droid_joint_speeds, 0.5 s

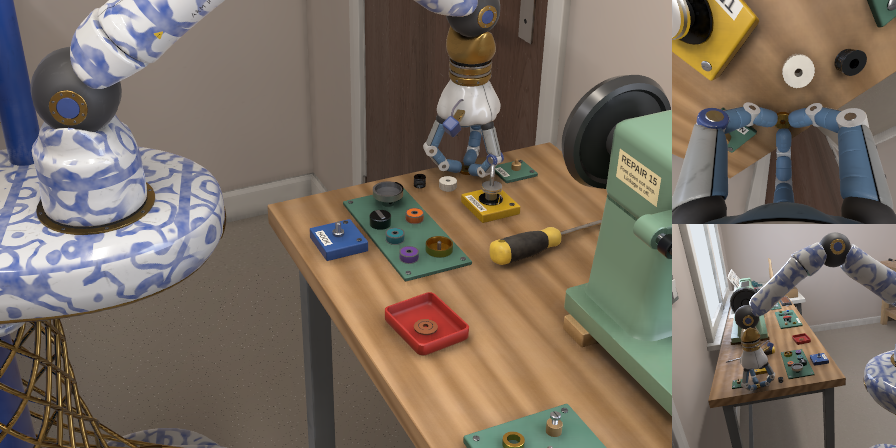R joints 4 46 21 84 -19 53 -101, 592 95 3, 1 0 -100, -55 83 0, 15, tips 0 -17 133, 13 7 133, -14 7 133. Torso joints 499. Base. Camera 306 -1210 738, 6 85 -53, 100 -8 -3

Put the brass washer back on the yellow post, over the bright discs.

[0.02, -0.12, 0.04, -0.04, 0.04, 0.16, -0.03, 1.00, 0.000, -0.001, 0.002, 0.000, 0.000, 0.000, 0.000, 0.001, -0.001, 0.000, 0.000, 0.000, 0.000]
